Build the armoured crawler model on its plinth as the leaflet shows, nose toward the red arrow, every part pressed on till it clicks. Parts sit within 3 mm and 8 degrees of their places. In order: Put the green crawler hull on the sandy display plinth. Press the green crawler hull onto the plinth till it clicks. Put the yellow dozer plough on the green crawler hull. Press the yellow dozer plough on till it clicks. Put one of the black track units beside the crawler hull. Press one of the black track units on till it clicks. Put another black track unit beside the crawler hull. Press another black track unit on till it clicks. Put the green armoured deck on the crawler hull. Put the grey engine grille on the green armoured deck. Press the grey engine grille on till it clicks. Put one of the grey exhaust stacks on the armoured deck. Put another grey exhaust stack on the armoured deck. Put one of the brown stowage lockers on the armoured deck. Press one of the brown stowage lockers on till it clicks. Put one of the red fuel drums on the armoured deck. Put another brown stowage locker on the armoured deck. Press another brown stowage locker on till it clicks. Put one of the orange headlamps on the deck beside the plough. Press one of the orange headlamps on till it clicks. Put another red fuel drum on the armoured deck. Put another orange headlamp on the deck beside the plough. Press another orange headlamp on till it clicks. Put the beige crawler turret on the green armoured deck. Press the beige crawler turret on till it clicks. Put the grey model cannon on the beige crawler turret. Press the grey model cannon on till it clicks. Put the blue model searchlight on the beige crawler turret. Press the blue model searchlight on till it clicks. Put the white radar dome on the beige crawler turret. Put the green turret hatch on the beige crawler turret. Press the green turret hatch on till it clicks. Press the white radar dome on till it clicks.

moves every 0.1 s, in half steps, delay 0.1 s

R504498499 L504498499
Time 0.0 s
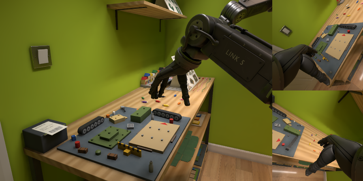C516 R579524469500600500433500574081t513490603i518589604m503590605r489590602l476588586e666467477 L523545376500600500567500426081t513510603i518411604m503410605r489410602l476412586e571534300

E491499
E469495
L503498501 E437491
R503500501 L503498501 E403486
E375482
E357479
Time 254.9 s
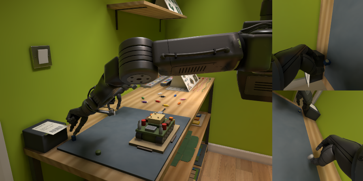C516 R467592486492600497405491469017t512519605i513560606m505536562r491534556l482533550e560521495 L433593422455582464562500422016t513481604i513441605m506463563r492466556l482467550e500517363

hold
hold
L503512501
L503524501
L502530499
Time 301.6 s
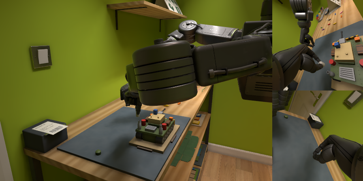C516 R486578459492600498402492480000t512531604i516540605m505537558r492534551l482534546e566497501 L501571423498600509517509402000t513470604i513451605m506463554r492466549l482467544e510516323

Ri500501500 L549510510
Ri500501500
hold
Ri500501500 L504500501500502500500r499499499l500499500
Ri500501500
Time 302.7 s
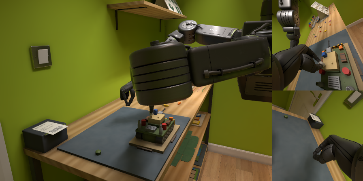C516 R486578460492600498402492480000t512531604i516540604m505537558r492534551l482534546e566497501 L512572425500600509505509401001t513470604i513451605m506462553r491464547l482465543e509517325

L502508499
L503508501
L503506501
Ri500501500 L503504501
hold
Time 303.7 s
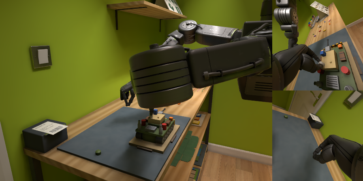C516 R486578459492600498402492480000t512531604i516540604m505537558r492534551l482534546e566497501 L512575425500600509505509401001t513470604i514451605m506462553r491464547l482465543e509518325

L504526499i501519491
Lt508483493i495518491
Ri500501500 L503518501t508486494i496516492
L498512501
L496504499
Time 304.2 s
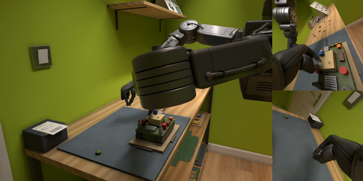C516 R487578460492600498402491481000t512531604i516540604m505537558r492534551l482534546e566497501 L513576426499600510504510401000t502467602i515453604m506462553r491464547l482465543e509519325

Ri500501500
L497504497
hold
Ri500501500
hold
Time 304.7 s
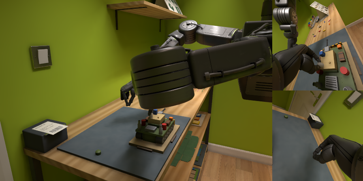C516 R486578460492600498402492480000t512531604i516540604m505537558r492534551l482534546e566497501 L513575426500600509505509401000t503469602i515454603m506462553r491464547l482465543e509519325

hold
Ri500501500 L497504499t506491498i501508497
L497502499t499500500i500501500
Lt500501500i500499500
Ri500501500 L499502498t500501500i500499500
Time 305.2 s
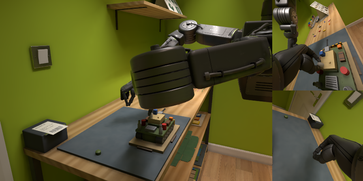C516 R486578460492600498402492480000t512531604i516540604m505537558r492534551l482534546e566497501 L513575426500600509505509401000t503470603i515453604m506462553r491464547l482465543e509519325

Lt501502500i500498500
R502498499i500501500 Lt500502500i499498500
Lt504510501i499490501m500501503r500502502l500501502
Ri500501500 L504496499t506511501i498486500m500501506r500501502
L503490501t508509501i499488500m500502506r500502505l501502505
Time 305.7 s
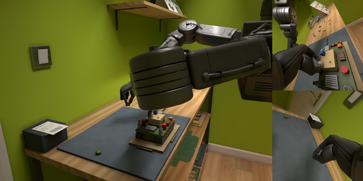C516 R486578459492600498402492480000t512531604i516540604m505537558r492534551l482534546e566497501 L512576425500600509505509401009t505476603i514445605m506463554r491465548l482465544e509519325

Ri500501500 L500484500i499496501m499500505r500500504l500501503
L494484495500498500500t504502501m499500504r500500503l500500503
Ri500501500 L482488489498494501500r500500502l500500501e503484489
L451492471498484501500i500501500l501500501
Ri500501500 L421498454496474499500r500500502l501500501
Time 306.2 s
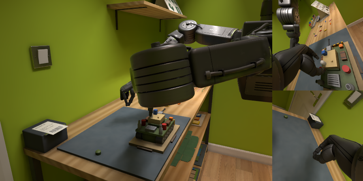C516 R486578460492600498402492480000t512531604i516540604m505537558r492534551l482534546e566497501 L510573424500600509507509401020t512483605i513438606m505464562r491466553l482467548e510518324

L390512436494466500500
Ri500501500 L372530425493460498500l500500501
L362554420493458498500r500501501
Ri500501500 L359572418493456498500
L362584420492456500500
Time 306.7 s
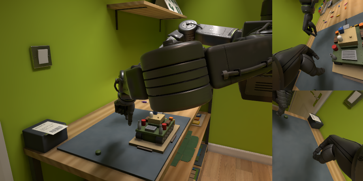C516 R486578459492600498402492480000t512531604i516540604m505537558r492534551l482534546e566497501 L487579411500600505531505405020t512483605i513438606m505464562r491466555l482467549e514517318

Ri500501500 L369586424492458500500e493518513
L394572437494466500500
Ri500501500 L425552454496476501500
L458530473498486501500
Ri500501500 L482514489
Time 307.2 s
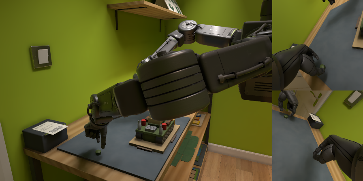C516 R486578459492600498402492480000t512531604i516540604m505537558r492534551l482534546e566497501 L464593398501600501553500415020t512483605i513438606m505464562r491466555l482467550e513520319

hold
Ri500501500
L503498501
Ri500501500
L503504501
Ri500501500 L503516503498500501500
L503526503
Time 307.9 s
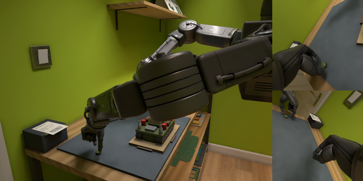C516 R486578459492600498402492480000t512531604i516540604m505537558r492534551l482534546e566497501 L462595397500600501554500416020t512483605i513438606m505464562r491466555l482467550e513521320

Ri500501500 L503530503
L504524501
Ri500501500
hold
Ri500501500
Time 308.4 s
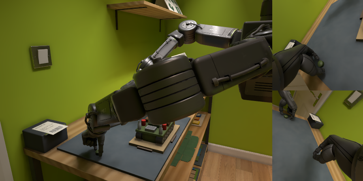C516 R486578459492600498402492480000t512531604i516540604m505537558r492534551l482534546e566497501 L462600397500600500554500416020t512483605i513438606m505464562r491466555l482467550e512523321

hold
Ri500501500
Lt500496500i500504500
Ri500501500 Lt500494500i500506500
L503498501i500506500
Ri500501500 Lt500495500i500506500
Lt500495500i500506500
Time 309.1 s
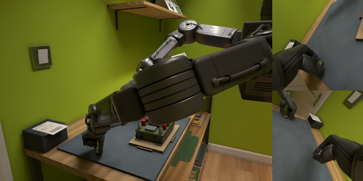C516 R486578459492600498402492480000t512531604i516540604m505537558r492534551l482534546e566497501 L463600397500600500554500416012t512478605i513443606m505464562r491466555l482467550e512523321

Ri500501500 Lt500495500i500507500
Lt500498499i500503499
Ri500501500 Lt501492498i501509497r500500499
Lt501486495i502514494m500500498r500500497l500500498
Ri500501500 Lt502482494i503517494l501500498
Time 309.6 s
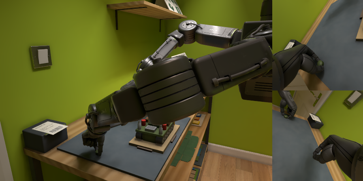C516 R486578459492600498402492480000t512531604i516540604m505537558r492534551l482534546e566497501 L462600397500600500554500416008t513476605i513448605m505464562r491466555l482467549e512523321

L505496503i503515494m500500497
Ri500501500 L517486507501508502500i503516494m500500497r500500498l501499498
L536470516501518502500r500500498
Ri500501500 L571442532500536500500m500500497r500500498l500500498
L601416548500552500500
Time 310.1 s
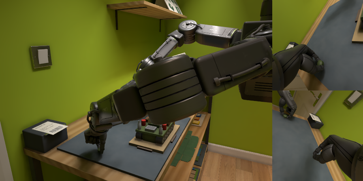C516 R486578459492600498402492480000t512531604i516540604m505537558r492534551l482534546e566497501 L465597398500600500549500413006t513475604i514448605m505464558r492466551l482466546e512523321

Ri500501500 L625396559500564500500m500500497r500500498l500500498
L640388565500572500500e497464499
Ri500501500 L645388568499576498500e490466509
L647396569499578498500m500499498r500499498l500499499e482468522
Ri500501500 L649418569499578498500e473478542
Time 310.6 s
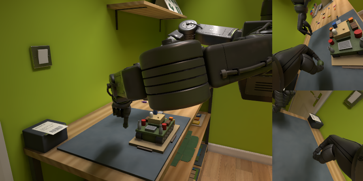C516 R486578459492600498402492480000t512531604i516540604m505537558r492534551l482534546e566497501 L490577410499600500507500400006t513475604i514448605m505464554r492467549l482466544e513517318

L645446568499576498500e467486554
Ri500501500 L632484559499568498500
L610516549499558498500
Ri500501500 L575532533501538497500
L544536520501522497500
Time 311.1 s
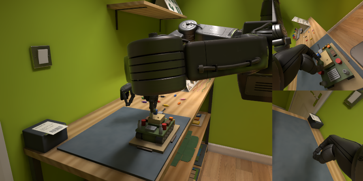C516 R486578460492600498402492480000t512531604i516540604m505537558r492534551l482534546e566497501 L516571422499600500460499408007t513475604i514448605m505463553r492466548l482465543e508514328

Ri500501500 L521524508
hold
Ri500501500 L504504501
hold
Ri500501500
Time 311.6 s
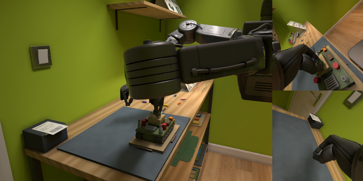C516 R486578459492600498402492480000t512531604i516540604m505537558r492534551l482534546e566497501 L519575424500600500455500411007t513475604i514448605m505463553r492466548l482465543e506517332

hold
Ri500501500
hold
Ri500501500 L502502499
L502504499498502501500
Ri500501500 L502508499
L502508499
Ri500501500 L503508501500500500500
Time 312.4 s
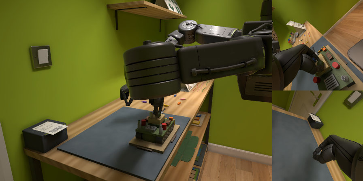C516 R486578460492600498402492480000t512531604i516540604m505537558r492534551l482534546e566497501 L519576424500600500454500411007t513475604i514448605m505463553r492466548l482465543e506517332

L503508501
Ri500501500
Lt503483494r500499499l500500499
Ri500501500
hold
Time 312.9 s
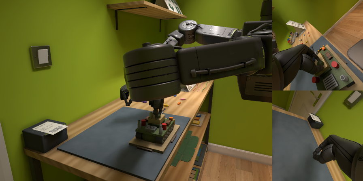C516 R486578460492600498402492480000t512531604i516540604m505537558r492534551l482534546e566497501 L519577424500600500454500411007t513475604i514448605m505463553r492465548l482465543e506518332

Ri500501500
hold
Ri500501500 L504500499t501492498i501508498
L504502499t499500500i500501500
Ri500501500 Lt500501500i500499500
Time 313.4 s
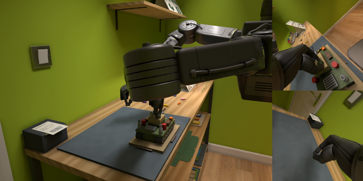C516 R486578460492600498402492480000t512531604i516540604m505537558r492534551l482534546e566497501 L519577424500600500454500411007t514475604i514448605m505463553r492465547l481465543e506518332

Lt500501500i500499500
Ri500501500 Lt500502500i500498500
Lt500503500i500498500
Ri500501500 L503494501t500505500i500495500m500501503r500500501l500501503
L503484501t500503500m500500505r500501505
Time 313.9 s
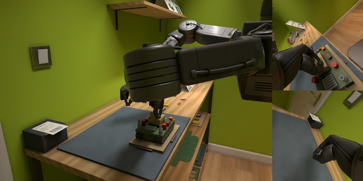C516 R486578460492600498402492480000t512531604i516540604m505537558r492534551l482534546e566497501 L519578424500600500454500411012t513478604i514444606m505463553r492465547l481465543e506518332

Ri500501500 L504476505i499497500m500500506r500501504l501501505
L507472510t499500500m500500505
Ri500501500 L512476517m500500504r500500504l500500502
L518484524l500500501
Ri500501500 L518498524m500500502r500500504l500500501
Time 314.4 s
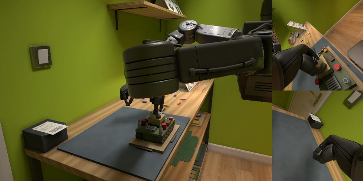C516 R486578459492600498402492480000t512531604i516540604m505537558r492534551l482534546e566497501 L520573425500600500454500411016t513481604i513440606m505463561r492466553l482466548e506517333

L514510517r500500502l500500501
Ri500501500 L507520508l500500501
L503524503e497506511
Ri500501500 L502524499l501501501
Lt500499500
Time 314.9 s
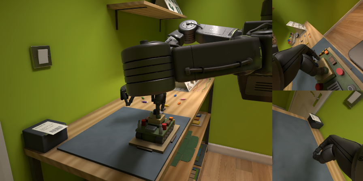C516 R486578459492600498402492480000t512531604i516540604m505537558r492534551l482534546e566497501 L522575428500600500454500411017t512482604i513440606m505464562r492466555l482466549e504517336

Ri500501500
hold
Ri500501500 Lt501499501
L502520499
R503498501i500502500 L502518499
R515488500t500497500i499508501m500500501r500500501l501499501e511504515 L502506499
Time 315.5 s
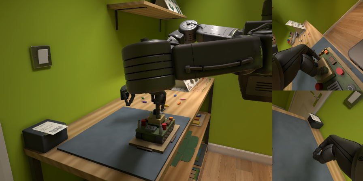C516 R486578459492600498402492481000t512531604i516540604m505537558r492534551l482534546e566497501 L522575428499600499454499411017t513481604i513440606m505464562r492466556l482467550e504517337

R533476498499502498500t500485501i498522503m500500503r500500502l501499502e524502530 L499490498503498497500
R563452495501504496500t500477501i499530502m500500505r500500503l500499503 L490478488503490497500t501500501
R594428492502506493500i498526499l500500503 L478466476502478499500
R620410488502508493500i499514498 L453444450502458499500
R631402484502508493500t501497499i499505498r500500501 L431424427501440502500t499500500
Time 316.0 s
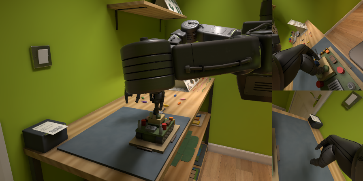C516 R494572459494600499402493482026t512512605i514565607m505536562r492534554l482533549e571495507 L519573427500600500458500409016t513481605i513440606m505464562r492466556l482467550e505515334

R634408485501508491500t501500500e579424530 L412410412500426500500
R626418486501508491500i499499500r500499501e574428521 L407408410500424500500
R602440491501506491500t500501500i499499500 L419424423500434500500
R575462493500504494500 L440444443500452500500
R546482498 L465468469500472500500
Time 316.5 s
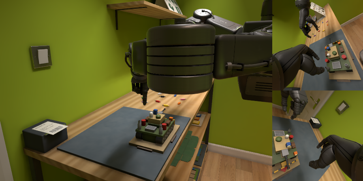C516 R519555456497600500401498488031t512509604i513569606m505537563r492534555l482533550e587481514 L504557411500600500503500400016t512481605i513440606m505464562r492466556l482467550e515510315

Rt500501500i500499500 L483484486
hold
hold
R504498499
hold
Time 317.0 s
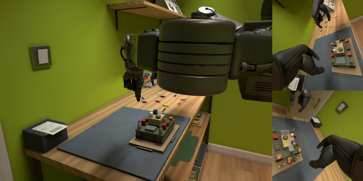C516 R524553456499600500401499489029t512510604i513568606m505537563r492533555l482533550e590479515 L499552407501600500515500401016t512481605i513440606m505464562r492466556l482467550e518509312

L508502504t500499500i500502500
L513508515501502502500
L527524531504504501500
L542544554507508502500
L553564569509510501500e464516547
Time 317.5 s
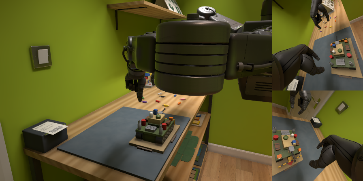C516 R524552456500600500401500489029t512510604i513568606m505537563r492533555l482533550e590479515 L501555410500600501514501401015t512480605i513442606m505464562r492466556l482467550e517509313

L561576580511512501500
L557572574511512501500
L548558558509510501500
L533538538506508500500
L519520519504504501500
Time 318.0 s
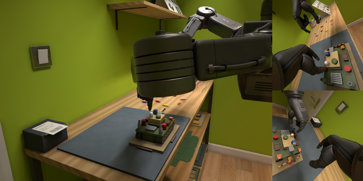C516 R524552456500600500401500489029t512510604i513568606m505537563r492533555l482533550e590479515 L511568424499600507506507400014t512480605i513442606m505464562r492466556l482467550e510514323

hold
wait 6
L502500499
hold
hold
L502510499
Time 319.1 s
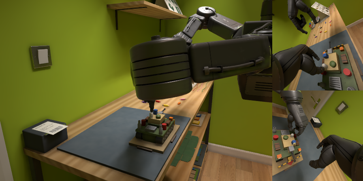C516 R524552456500600500401500489029t512510604i513568606m505537563r492533555l482533550e590479515 L512570426500600509505509401014t512480605i513442606m505464562r492466556l482467550e509515325

L502520499
L502526499
L502524499
L502516499
hold
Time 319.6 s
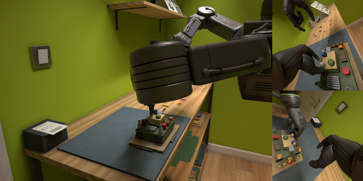C516 R524552456500600500401500489029t512510604i513568606m505537563r492533555l482533550e590479515 L512574426500600509505509401014t512480605i513442606m505464562r492466556l482467550e509517326

hold
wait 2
Lt500494500i500507500
hold
Lt500494500i500507500
Lt500494499i501507499
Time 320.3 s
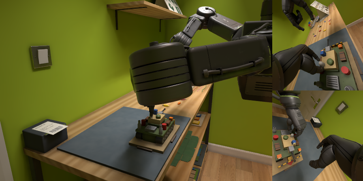C516 R524552456500600500401500489029t512510604i513568606m505537563r492533555l482533550e590479515 L512575426500600509505509401008t513476605i513447606m505463562r492466556l482467550e509518326

Lt500494500i501507500
Lt500498500i500504500
Lt501494498i501507497r500500499
Lt501488495i502513494m500500497r500500497l500500498
Lt502484494i503515493
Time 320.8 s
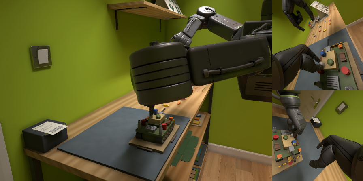C516 R524552456500600500401500489029t512510604i513568606m505537563r492533555l482533550e590479515 L512574426499600509505509401003t512473605i513452607m505463562r492466555l482467550e509518326

hold
Lt502484495i503515494m500500497r500500498l501500498
Lr500500498
Lm500500497r500500498l501500498
hold
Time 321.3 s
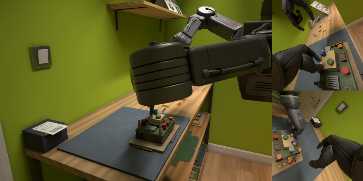C516 R524552456500600500401500489029t512510604i513568606m505537563r492533555l482533550e590479515 L512575426499600509505509401001t512471604i516452606m505463558r492466552l483467547e509518326

Lm500500498r500500498l500500498
hold
L503502501t505482493i501518492m500500498r499500498
L502512499t506479492i502521490r499499498l500499499
L502522499t506479491i503521490m500499498
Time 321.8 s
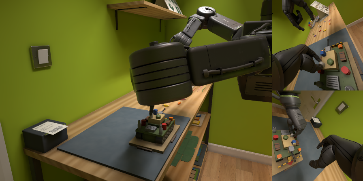C516 R524552456500600500401500489029t512510604i513568606m505537563r492533555l482533550e590479515 L512575426500600509505509401000t511471604i515452606m505463555r492466549l483467545e509518326

L502528499l500499499
L502532499r500499499l500499499
Lt503479492
hold
L500514500
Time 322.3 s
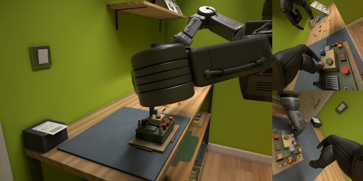C516 R525552456499600500401499489029t512510604i513568606m505537563r492533555l482533550e590479515 L512576426499600509505509401002t511471604i513452606m505462553r492465547l482466543e509519326

L502500499
L502498499
hold
hold
hold
